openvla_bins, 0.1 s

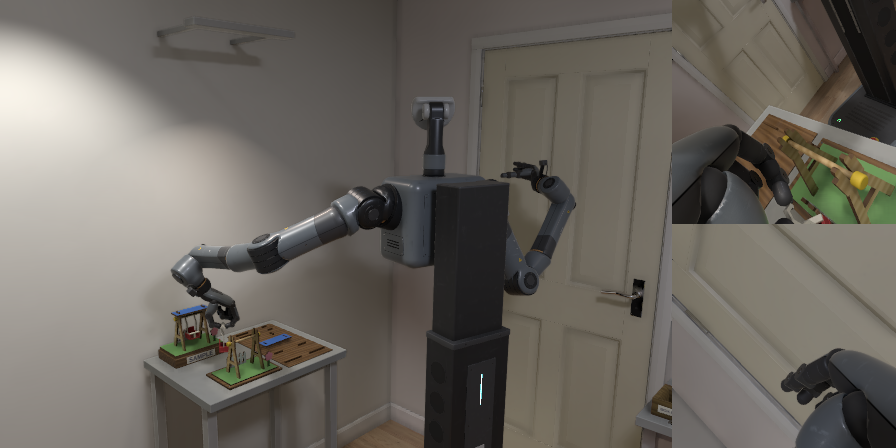R 643 -195 2017, -78 -14 61, 62 -34 71, 96, tips 17 -13 122, 29 106 123, 6 107 125, -18 107 121. L -355 328 1731, 0 98 19, -93 7 -37, 3, tips 17 -31 108, 25 -57 110, 6 -44 67, -13 -41 60. Base. Camera 776, 0 -98 -18

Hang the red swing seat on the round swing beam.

128 128 128 128 128 128 255 128 128 128 128 128 128 128 128 128 128 128 128 130 128 128 128 142 129 0 128 128 128 128 128 128 128 128 128 128 128 128 128 128 128
